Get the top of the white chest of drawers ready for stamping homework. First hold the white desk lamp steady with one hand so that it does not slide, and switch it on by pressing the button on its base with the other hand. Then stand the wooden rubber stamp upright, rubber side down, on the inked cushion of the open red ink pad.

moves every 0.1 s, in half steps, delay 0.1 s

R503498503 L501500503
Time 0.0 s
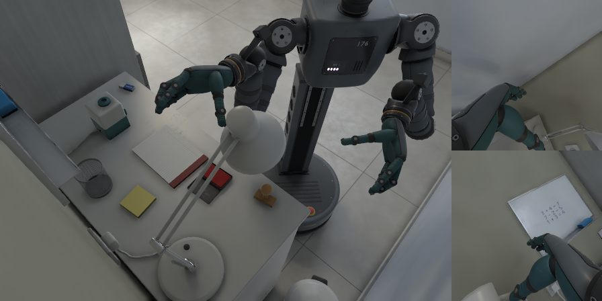C554 R485614357486512402407464509096t515488623i521606624m504606625r487607622l472604602e512684404 L573650351410516460457478588096t515512623i521394624m504394625r487393622l472396602e642691411

Rt507504501i500503499m500501500
Rt537527501i501509496m500509499r500504499
Rt558557487i503525486m500522495r499513495l497504497
Rt550582467i505530479m500539482r497528485l494509493
Rt510588453i505530475m500535479r496531480l490516486
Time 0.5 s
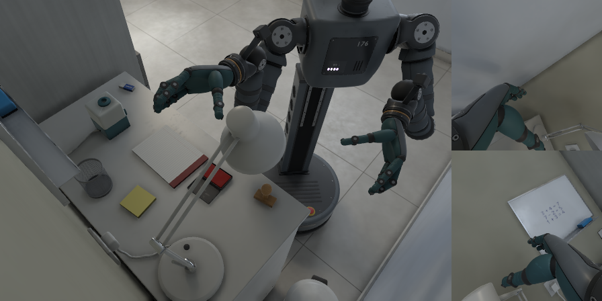C554 R485614357486512402407464509089t552512624i522615620m504617624r487612620l471605602e512684404 L572650351410516460457478588096t515512623i521394624m504394625r487393622l472396602e642691411

Rt486561464i503516485r496521484l491516485
Rt479531482i501505495l494508492
Rt488509496i499498502m501500500r499502498
Rt495495505i493473521m500479514r500489509l499499500
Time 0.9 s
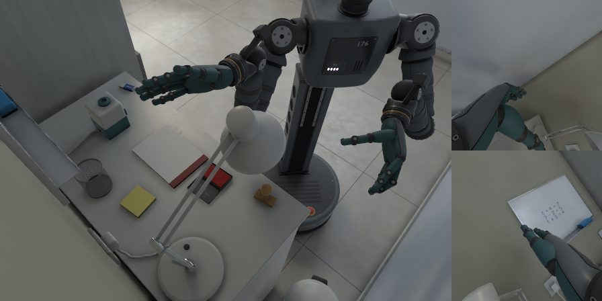C554 R485613357486512402407464509033t563599577i527642599m504651604r483642601l462619590e512684404 L572650351410516460457478588096t515512623i521394624m504394625r487393622l472396602e642691411

Rt492480511i490441528m500426518r503447521l502477512
Rt483465511i492420520m501400483r506409497l510438505
Rt471456501i497438506m502421455r507415458l515425476
Rt471463494m502466455r504453448l512449456
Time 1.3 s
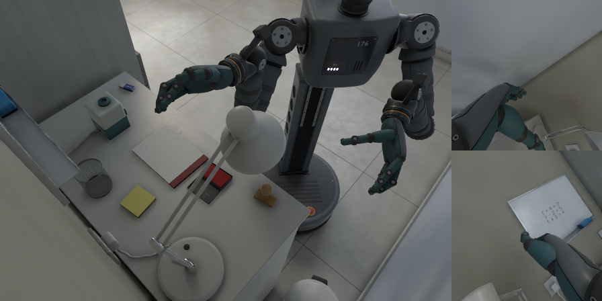C554 R485613357486512402407464509000t550583588i516586628m504578620r486587620l466590605e512684404 L572650351410516460457478588096t515512623i521394624m504394625r487393622l472396602e642691411

Rt480476493r502489467l508483466
Rt491489497i500497499m500499494
Rt497496498i500495499r500500496l501500495
hold
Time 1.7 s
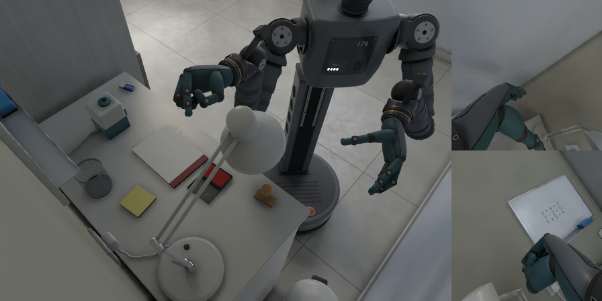C554 R485614357486512402407464509000t522546582i517553626m506544575r490540568l478538563e512684404 L572650351410516460457478588096t515512623i521394624m504394625r487393622l472396602e642691411

Rt499499499i501496499 Li501500500r500511501l500502501
Li502500500m501500500r500542494l502524507
Li502500500m502500500r502563467l506554496
Lr503551448l507561468
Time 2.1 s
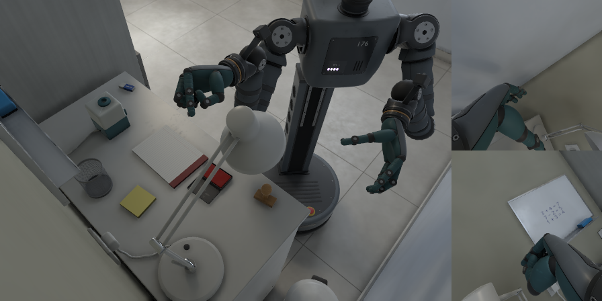C554 R485614357486512402407464509000t521544581i517548625m506544574r490540566l478538560e512684404 L572650351410516460457478588096t515512623i522395624m504394625r487410622l472402605e642691411

Ll505539455
Ll501511465
Ll500499484
Li501501500r500499495l500499494
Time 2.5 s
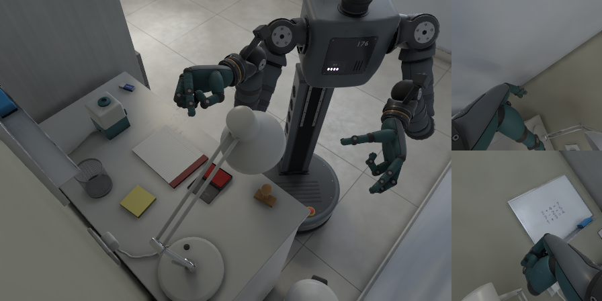C554 R485614357486512402407464509000t521544581i517548625m506544574r490540566l478538560e512684404 L572650351410516460457478588096t515512623i523394624m506394625r490460571l479462566e642691411

R499504502502500501500 L501496503t500499501m500501500l501500497
R493514501505498504500 L497492503t500499500i500502501
R482530501510494506500 L488486502500502500500t500499500i500502501r500500499l500500499e498486480
R472546499518492509500 L482480501501504498500t500497501e503472467
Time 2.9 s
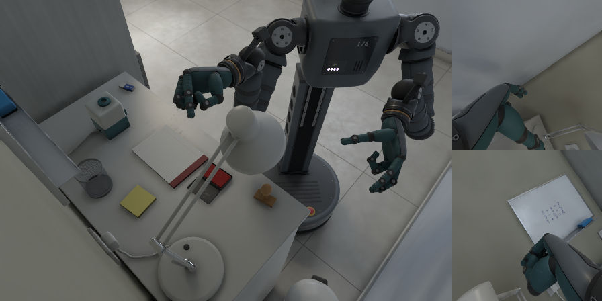C554 R484615357486514402408462508000t521544581i517548625m506544574r490540566l478538560e511685406 L572650351410516460457478588096t515511623i524395625m506394625r490459567l479461560e641690410

R462562498523490512500 L475472503502506496500t500496501e502460458
R454576496526490515500 L468464504502508496500e496450451
R451582497530488517500 L462458504502508496500t500497501i500503500m500505500e492440445
R452582496531488515500 L456452502500508496500e491428442
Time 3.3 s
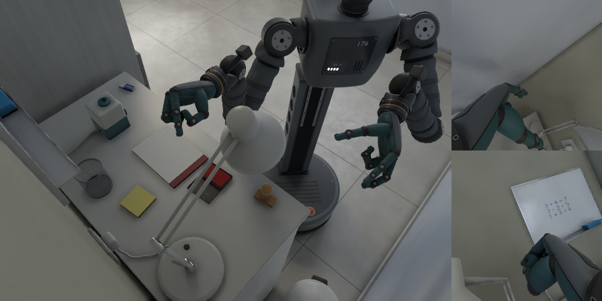C554 R476629356491529405411454495000t521544581i517548625m506544574r490540566l478538560e507692420 L566644351408518464461478589096t515507624i524397625m506395625r490460566l478461560e641682401

R452580496530488517500 L454450503500510494500t500498500i500503500m500505500e490420446
R453582494530488517500 L454450503502510494500t500497500i500500501m500501500e489416452
R452582496530488517500 L455448503502510494500t500487501i500505501m500505500r500500498l501500498e486414460
R452582496531488515500 L455448503502510496500t500499500i500502500m500501500r499500500l501500500e482418469
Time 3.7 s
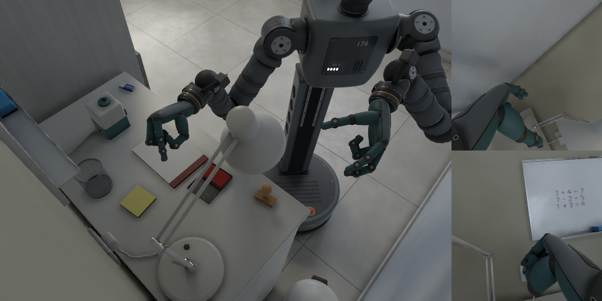C554 R465649354495549413419447475000t521544581i517548625m506544574r490540566l478538560e502695436 L555634351407523471466479592090t515505625i524401626m506400625r490460566l478461560e638665390

R455580493531488515500 L454450503502510496500t500492501i500504500m500506500r500500499l500500499e470432477
R464580487530488517500 L454450503502510496500t500503499i500498499m501503500r500500501l500500501
R482574480530488517500 L454448503502510494500t500500499i500502499m501504500
R505564467532488517500 L454448503502510494500t500501500i500499500m500502500e463434491
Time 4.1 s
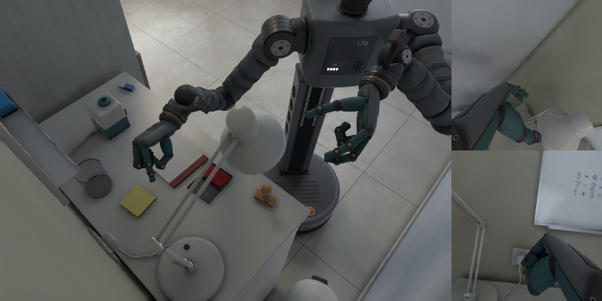C554 R454668352496568426429446455000t521544581i517548625m506544574r490540566l478538560e496692445 L544623351406526478472478593078t515498625i524404626m506405625r490460565l479461559e632650384

R529554456530488517500 L455452503500508496500t500491501i500505501m500506500r500500498l500500498e472432495
R551548445530488517500e492492482 L458454502500508496500t500501500i500502500m499500500r499500500l501500500e477430499
R562546439530488517500e493490448 L458458502502508496500m500499500r500500501l500500501e479432504
R562544439531488515500 L462466504501508498500i500499499r500500501l500500501e480440507
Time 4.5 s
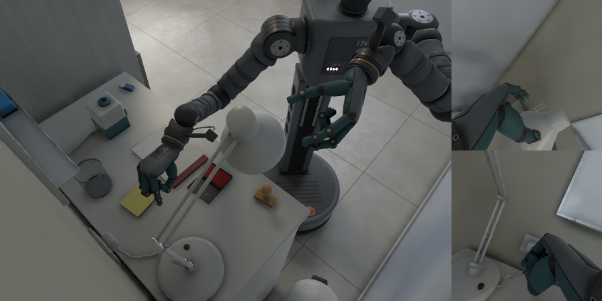C554 R459682343492582444441451436000t521544581i517548625m506544574r490540566l478538560e492689442 L534613352406531485478478595072t516495626i524407626m506409625r490460565l479461558e625635383

R554542447527490513500 L466474503501506498500e479450509
R543540457523490514500 L471480503501506498500e485458509
R529538471520492510500 L477488504501504498500e488470508
R516532483514494508500 L484492502e489480506
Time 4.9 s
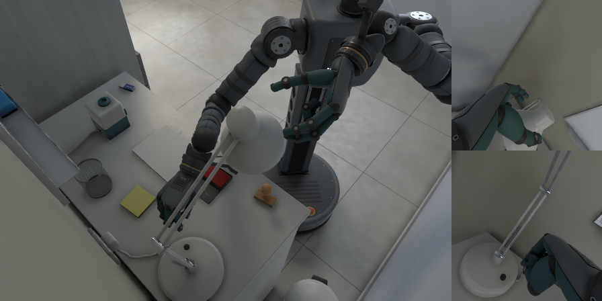C554 R471692331486591461452460422000t521544581i517548625m506544574r490540566l478538560e492687430 L525607352406533490482478596078t515500625i524407625m506407625r490460566l478461560e622623385

R509524493509496506500 L490496503500502500500e494486504
R504516500506496502500 L497498503e497490503
R502506501 L501500503e499494502
R501500503
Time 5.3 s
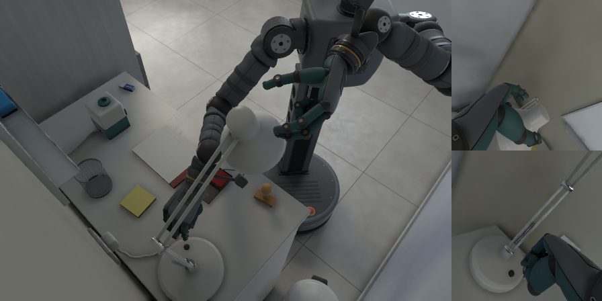C554 R472698329484594469456465417000t521544581i517548625m506544574r490540566l478538560e493686427 L522606352406534492483477596079t515500625i524407625m506407625r490460566l478461560e621619386

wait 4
L503498503
R503496503 L505498504
R505496504 L504498506
hold
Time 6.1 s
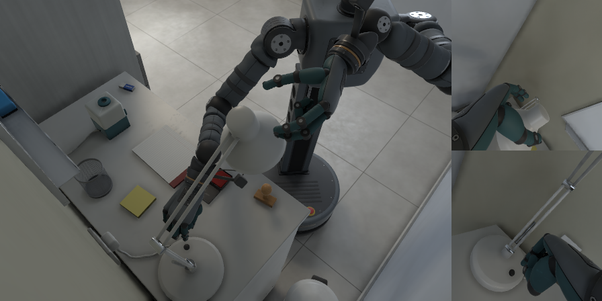C554 R472698329484594469457465417000t521544581i517548625m506544574r490540566l478538560e493686428 L522606352406534491483477596079t515500625i524407625m506407625r490460566l478461560e621619386

L503498503
hold
Lt500499500i500503500m500503500
L497502501t500497500i500505500m500505500
L489506500i500505500m500505500e488490504
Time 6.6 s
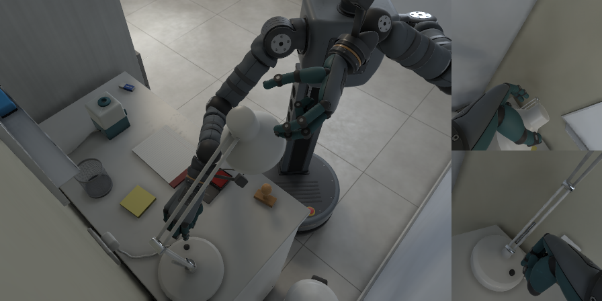C554 R473698329484594469457465417000t521544581i517548625m506544574r490540566l478538560e493686428 L522606352406534491483477596077t515500625i524408625m506408625r490460566l478461560e621619386

L476510496t500497500e482482508
R501498503 L466512493499500497500t500497500i500502500e472482510
L464514492t500497500e468484511
L466514493t500499500i500502500m500502500e471482512
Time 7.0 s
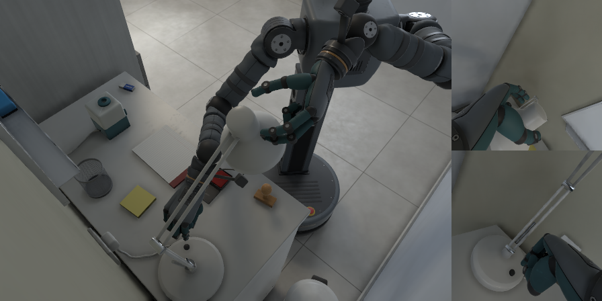C554 R473698329484594469457465417000t521544581i517548625m506544574r490540566l478538560e493686428 L516609350407535491483478596069t515496625i524412625m506412625r490460566l478461560e618616387

L474512496t500494500i500504500m500504500r500500498l501500499e477488510
L480508501t500501500i500501500m500501500r500500499l501500500e482496508
L488504502t499500500i500499500m500499500r500500501e484494507
L495502502r500500501l500500501e489492506
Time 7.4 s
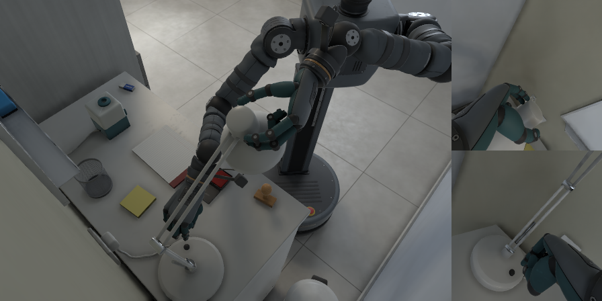C554 R473698329484594469457465417000t521544581i517548625m506544574r490540566l478538560e493686428 L510611348407535492483478596064t515493625i524415625m506415625r490460565l479461559e613613389

L498500504e494496504
Li500499500
hold
Lt500499500i500503500m500503500
Lt500494500i500509500m500508500
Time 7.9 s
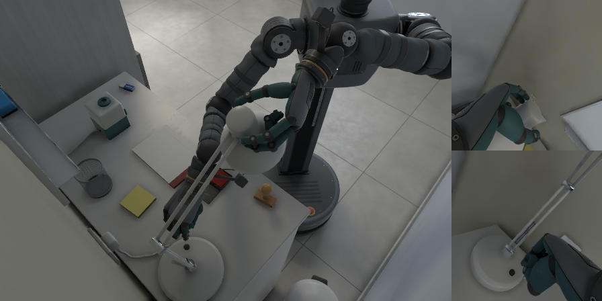C554 R473698329484594469457465417000t521544581i517548625m506544574r490540566l478538560e493686428 L509611348407535491483478596066t515494625i524413625m506413625r490460566l479461560e612611390

Lt500490500i500512500m500512500
Lt500490500i500510500m500510500
Lt500491500i500499500m500499500
Lt500497499i500501499m500501499r500500499l500500499
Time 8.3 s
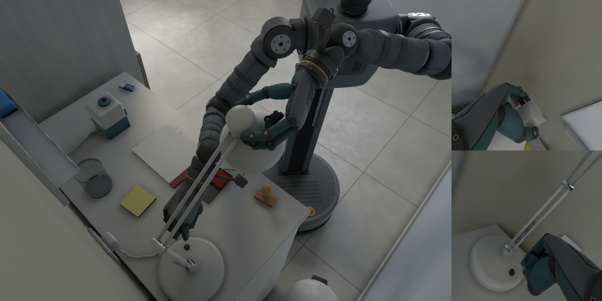C554 R473699329484594469457465417000t521544581i517548625m506544574r490540566l478538560e493686428 L509611348407535491483478596052t515488625i524422626m506422626r490460566l479461560e612611390

Lt501491499i499504500m500504499r500500497l500500497
Lt501489498i499509499m500509498l501500497
Lr500500497
Lt501486498i500510499m500510498r500500497l501499497
hold
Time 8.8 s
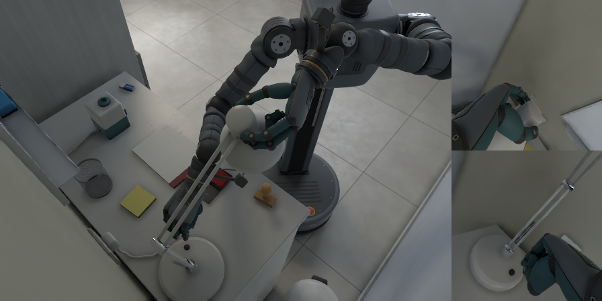C554 R473699329484594469457465417000t521544581i517548625m506544574r490540566l478538560e493686428 L509611348407535491483478596051t515487624i523422625m506421625r490460563l479461557e612611390

Lr500500497
Li499508499r500500497l500500498
hold
Lr500499497l500500498
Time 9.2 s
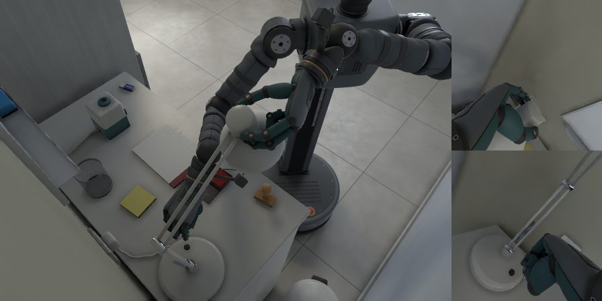C554 R473698329484594469457465417000t521544581i517548625m506544574r490540566l478538560e493686428 L509611348407535491483478596050t515487624i524422625m506422625r490460559l479460554e612611390

hold
L504496506
Lr500499499l500499499
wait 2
Lr499499499l500499499
hold
R502504501
R500512500
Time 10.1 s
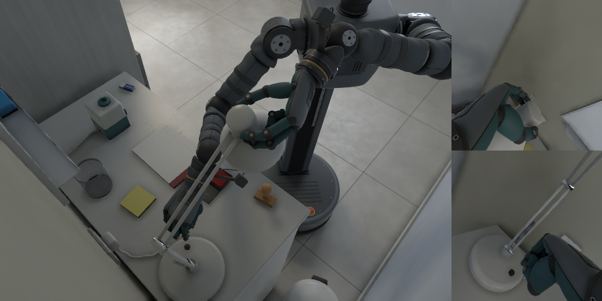C554 R473698329484594469457465417000t521544581i517548625m506544574r490540566l478538560e493686428 L509611348407535491483478596050t514487624i523422625m506422625r490458556l478458551e612611390

R499524497
R495534496
R497536497
R498530499 L501498503
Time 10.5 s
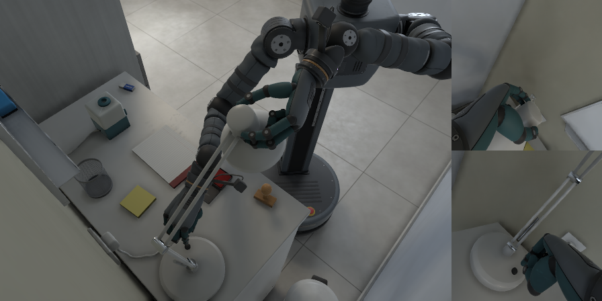C554 R472704328484594469457465417000t521544581i517548625m506544574r490540566l478538560e494688428 L509611349407535491483478596050t514487624i523422625m506422625r490458556l478458551e612611390

R500524500499502502500
R502518501
R502512501500500500500
R501506503i500499500
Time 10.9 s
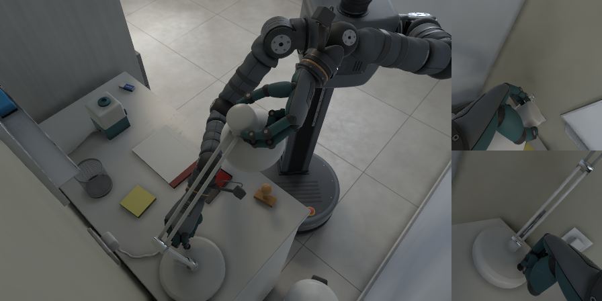C554 R471710328483593469456464417000t521544581i517548625m506544574r490540566l478538560e496689429 L509611349407535492483478596050t514488624i523423625m506422625r490458556l478458551e612611390

R501504503
hold
R501496503
R501488503i499501500
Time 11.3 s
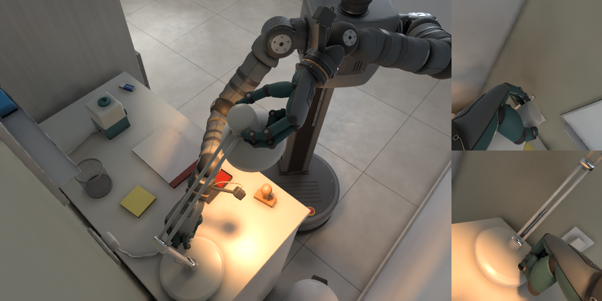C554 R471710328483593468456464417000t521544581i518547624m506544574r490540566l478538560e496689429 L509611349407535492483478596050t514488624i523423625m506422625r490458556l478458551e612611390

R501478503 L502498501
R501470503 Lt503484499m500507499r500499500
R502476501i500502501
Ri500502501
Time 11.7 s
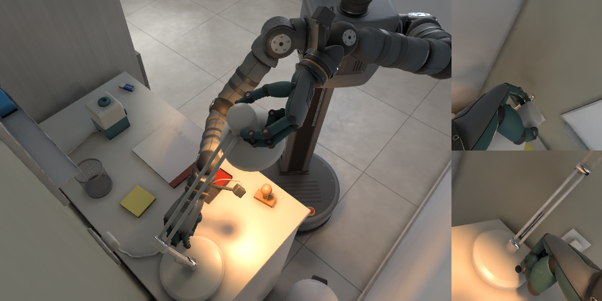C554 R471707328483594469456465417000t521544580i518546624m506544574r490540566l478538560e495688428 L509611349407535492483478596050t514488624i523423625m506423625r490458556l478458551e612611390

hold
hold
hold
hold
R505490504 Lt502492499i500503499m500503499
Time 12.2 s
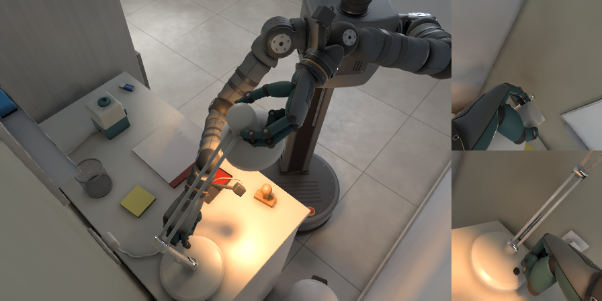C554 R471705328483594469456465417000t521544580i518548625m506544574r490540566l478538560e495688428 L509611349407535492483478596050t514488624i523424625m506423625r490457556l478458551e612611390

R510482508500496500500 Lt500499500i500499500m500500501
R523476518502490501500 Lt500501500m500499500
R540470529502484501500 Lt501501500i500498500m500498500
R558468543502476501500 Lt501501500i500497500m500497499
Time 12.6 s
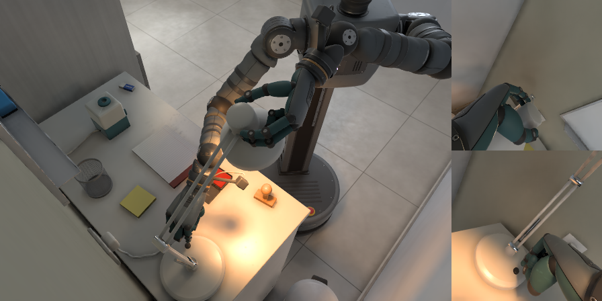C554 R475702330485594469461465415000t521544580i518548625m506544574r490540566l478538560e493687429 L509611349407535492483478596054t513491624i523423625m506422626r490457556l478458551e612611390

R571470553503470499500 L506500500500500500500t501502500i500497500m500496500
R582472559503466499500 L510498502t502506500i500490500m500490500r500501504l500501503
R585472561503464499500 L518494503t502512500i500486500m500486500e513492501
R587474562504462500500 L530490506t501510500i500488500r500502507l501502506e526478504
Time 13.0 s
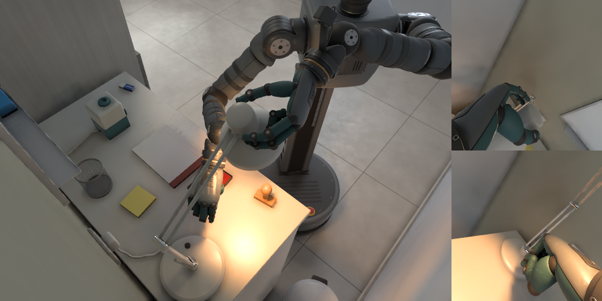C554 R491695342492594467481466408000t521544580i518548625m506544574r490540566l478538560e490687439 L510611349407535492483478596066t514496624i523415625m506415626r490458558l478459552e613611390

R587474562504462500500 L541484506t500503500l501501503e538472507
R587474562504464500500 L553480502497502497500r500499503e547474506
R584476560503464499500 L563476500496504494500r500500502l500500502e550482503
R579482556503466497500 L566474492493506491500r500500502e549492501
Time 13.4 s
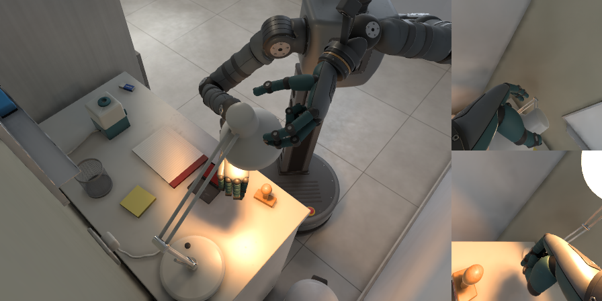C554 R510690355501595469507469405000t521544580i518548625m506544574r490540566l478538560e486684447 L520607349407536492484480597081t515502624i523406625m506406625r490459563l479460556e622605391

R570490550503468497500 L564474487488508487500e543498500
R552498536503474499500 L556476484486510486500l500500502e533498503
R537506526503480499500 L545480486488510487500r500501501
R522510515503488499500 L532486489491508490500
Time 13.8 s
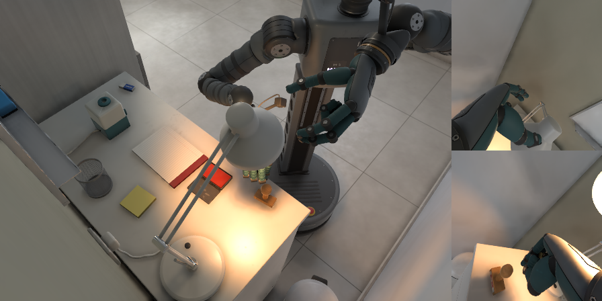C554 R523689365508595471528470409000t521544580i518548625m506544574r490540566l478538560e485683451 L533602346411545494488489599080t515501624i523406625m506406625r490459565l478460559e632604392

R510508508500494500500 L522492494494504493500
R505504504 Ll501501500
L504498502
L503498503500500500500
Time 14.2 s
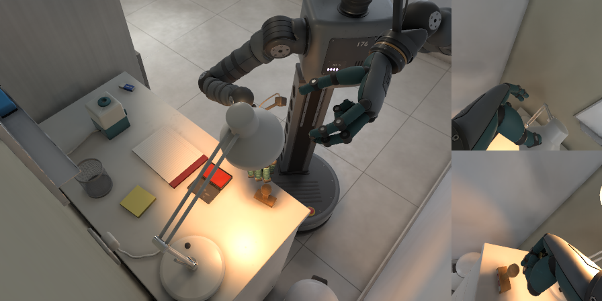C554 R525690366509596472532471410000t521544580i518548625m506544574r490540566l478538560e486683453 L536601344413548495491493599080t515501624i523406625m506406625r490460566l479461559e634604392

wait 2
Rt500500508i499509503m500500504
Rt498492529i500528505m499505523
Rt495468542i502540503m499528544
Rt495449533i503542499m501551543
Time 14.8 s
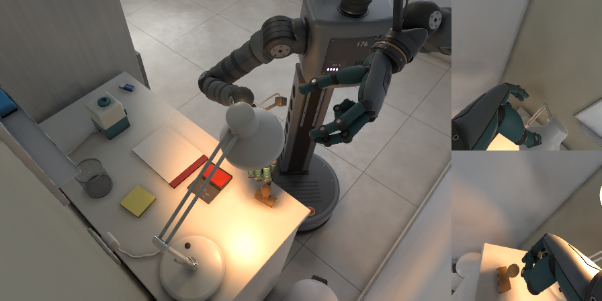C554 R525690366509596472531471410000t520541599i517564628m504545589r490540566l478538560e486683452 L536601344413548495491493599080t515501624i523406625m506406625r490460566l479461559e634604392

Rt496455515i505532496m502551526l501501500
Rt498472501i504521496m500533509
Rt499488498i504512497m500518501
hold
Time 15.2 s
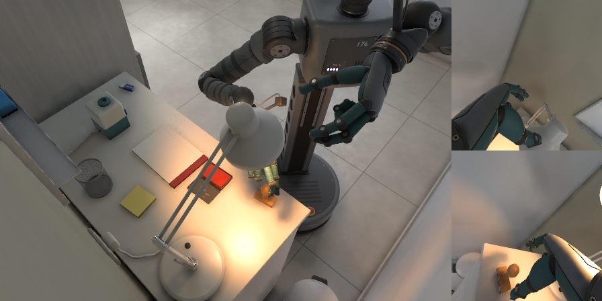C554 R525690366509596472531471410095t515490624i522602625m506599626r490540566l479539560e486683452 L536601344413548495491493599080t515501624i523406625m506406625r490460566l479461559e634604392

Ri501502499
R501502503t500506501i500494501m500495499
R502508501t500511502i500488501m500489500
R504516500t500512501i500491500m500489500
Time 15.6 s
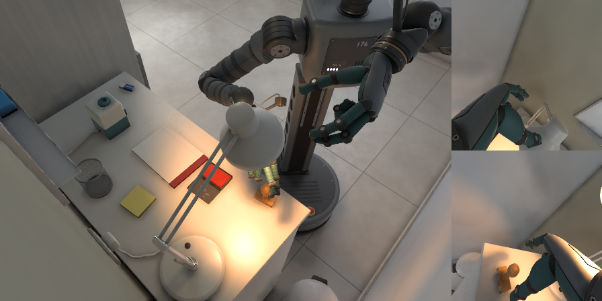C554 R525691366509596472531471410094t515491624i524599626m506602625r490540566l479539560e486683453 L536601344413548495491493599080t515501624i523406625m506406625r490460566l479461559e634604392

R506524496t500512500m500488500
R506532496t500510500i500494499m500488500
R506534496t500511500i500491500m500488500
R503530497t500512500i500490500m500489500
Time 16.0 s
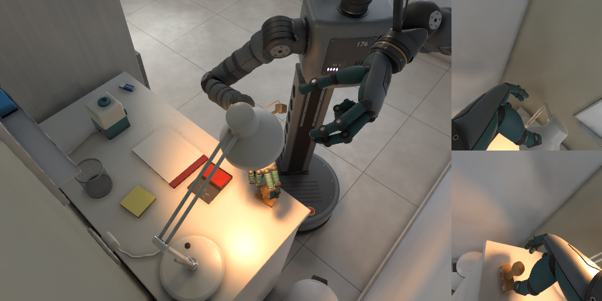C554 R526697365509596472531471410067t515506625i524589626m506587625r490540566l479539560e488685454 L536601344413548495491493599080t515501624i523406625m506406625r490460566l479461559e634604392

R503522499i500490500m500495500
R502516501t500502500i500496500m500496500
R501510503t500498500i500500499m500499500
R501504503t500503499i500499499m500496499l500500499
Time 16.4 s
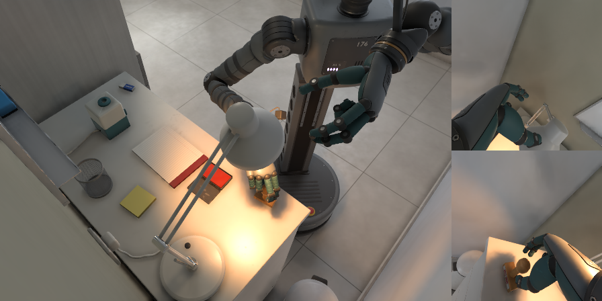C554 R526702364509596472532471410049t515515625i524579626m506579626r490540566l479539560e489687456 L536601344413548495491493599080t515501624i523406625m506406625r490460566l479461559e634604392

Rt500501500i500498500m500499500l500499500
Rt500502500m500498500
Rt501506499i500496500m500496499r500500498l501500499
Rt500504500i500496500m500496500r500500501l501500500
Rt500508500i500491500m500491500r500500501
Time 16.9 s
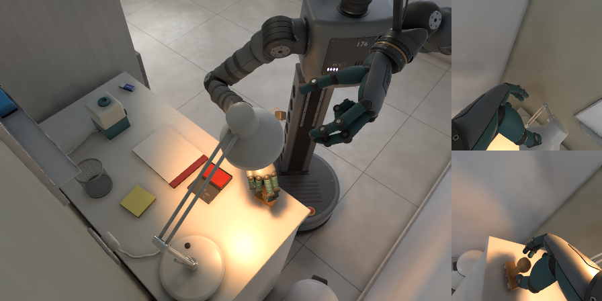C554 R526702364509596472531471410042t515519624i524576625m506574625r490540565l479539559e490687456 L536601344413548495491493599080t515501624i523406625m506406625r490460566l479461559e634604392

Rt500510500i500488500m500489500r500500501
Rt500510500i500489500m500493500
Rt500499500i500495500m500495500
Rt500502499i500499499m500499499
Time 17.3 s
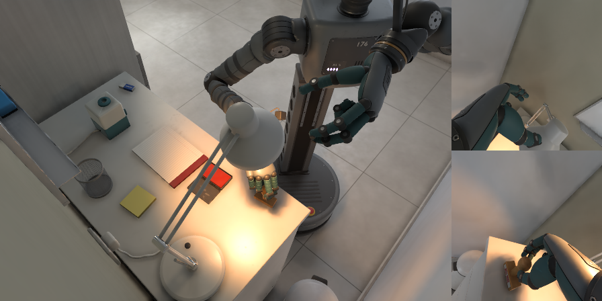C554 R526702364509596472531471410026t515525625i524566626m506566626r490540566l479539560e490687456 L536601344413548495491493599080t515501624i523406625m506406625r490460566l479461559e634604392

Rt501509498i499497499m500497499r500500498l500501498
Rt501516496i499496498m500496498r500500497l500500497
Ri499494499m500494498r500500497l501500497
Rt501514496i499493498m500492497r500500497l501500497
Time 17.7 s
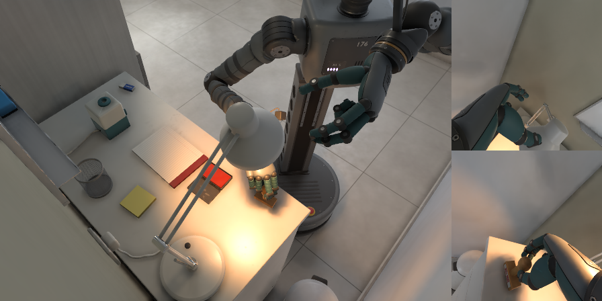C554 R526702364509596472531471410025t515526624i524566625m506566625r490540564l479539558e490687456 L536601344413548495491493599080t515501624i523406625m506406625r490460566l479461559e634604392

Ri499492498r500500497
Rr500500497l500500498
Rt501514497r500500497l500500498
hold
Rm500493498r500501497l500501498
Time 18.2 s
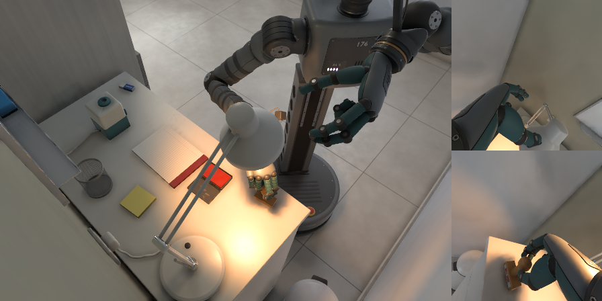C554 R526702364509596472531471410025t515526624i524565625m506565625r490540560l479539554e490687456 L536601344413548495491493599080t515501624i523406625m506406625r490460566l479461559e634604392

R501492503
R498480504
R496468505i499493498r500501499l500501499
R488462513
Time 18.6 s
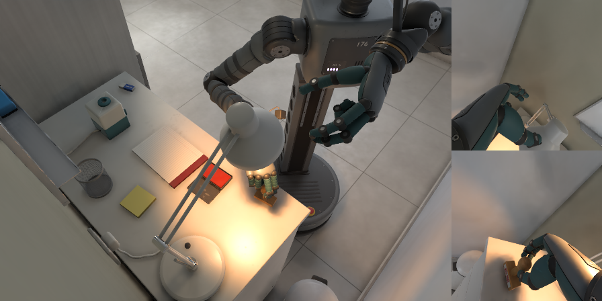C554 R526700364509596472531471410025t515526624i524565625m506565625r490541557l479540552e489686456 L536601344413548495491493599080t515501624i523406625m506406625r490460566l479461559e634604392

R475462520500502500500
R455472531500506500500r499501499l500501499
R438482542500508500500
R423490551500510500500
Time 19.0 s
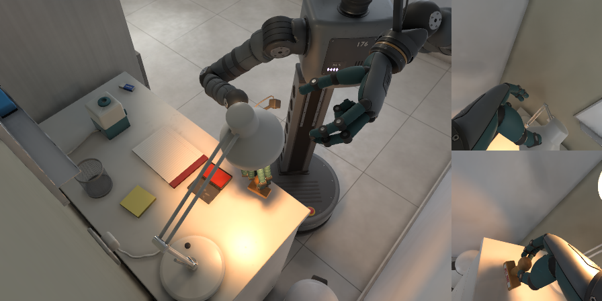C554 R519693368509596472529471409025t515526624i524565625m506565625r490541557l478541551e486683459 L536601344413548496491493599080t515501624i523406625m506406625r490460566l479461559e634604392

R415496554500510500500
R415500554502510501500
R424504549502508501500
R438508542500508500500
